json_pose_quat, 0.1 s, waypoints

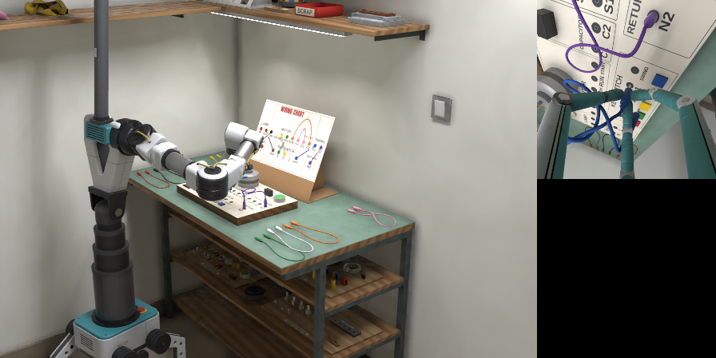R 391 -290 929, 28 40 -87, -90 43 -9, 7, tips 0 -10 199, 8 8 199, -6 5 198. Base. Camera -1528 -2207 1935, 70 63 -34, 67 -75 0
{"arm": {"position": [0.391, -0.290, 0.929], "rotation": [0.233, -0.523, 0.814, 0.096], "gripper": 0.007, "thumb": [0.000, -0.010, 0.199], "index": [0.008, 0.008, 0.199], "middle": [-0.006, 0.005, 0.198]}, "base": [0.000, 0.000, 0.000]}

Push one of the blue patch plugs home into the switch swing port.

{"arm": {"position": [0.393, -0.296, 0.912], "rotation": [0.232, -0.523, 0.815, 0.092], "gripper": 0.000, "thumb": [0.000, 0.001, 0.195], "index": [-0.004, -0.002, 0.193], "middle": [0.005, -0.003, 0.193]}, "base": [0.000, 0.000, -0.001]}
